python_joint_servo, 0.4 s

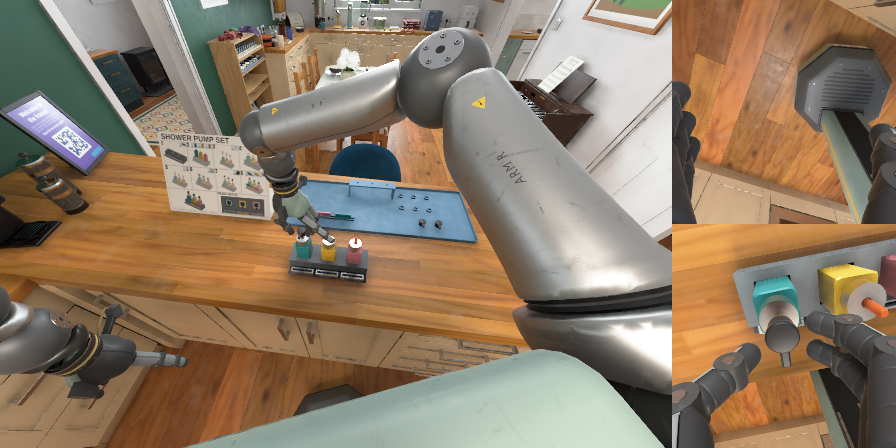R joints 113 -1 -122 80 -68 30 -76, 552 -2 1101, -4 -8 -100, -43 -90 9, 34, tips 0 -27 145, 23 25 146, 0 25 147, -23 100 132. L joints 125 85 -134 143 -82 -6 -123, 299 362 1038, 0 0 -100, 0 -100 0, 126, tips 0 76 145, 23 -74 147, 0 -74 147, -23 -74 147. Torso joints 865. Base. Camera 132 -14 1590, 65 -15 -75, -22 -98 0
right.servo_j([1.980, -0.012, -2.123, 1.395, -1.181, 0.523, -1.332])
right.gripper.move(0.034)
right.move_thumb(0.000, -0.027, 0.145)
right.move_index(0.023, 0.025, 0.146)
right.move_middle(0.000, 0.025, 0.147)
right.move_ring(-0.023, 0.100, 0.132)
left.servo_j([2.182, 1.485, -2.343, 2.498, -1.434, -0.106, -2.155])
left.gripper.move(0.126)
left.move_thumb(0.000, 0.076, 0.145)
left.move_index(0.023, -0.074, 0.147)
left.move_middle(0.000, -0.074, 0.147)
left.move_ring(-0.023, -0.074, 0.147)
torso.move(0.865)
base.move(0.000, 0.000, 0.000)

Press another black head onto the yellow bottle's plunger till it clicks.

right.servo_j([1.995, -0.007, -2.116, 1.400, -1.190, 0.533, -1.335])
right.move_ring(-0.023, 0.102, 0.129)
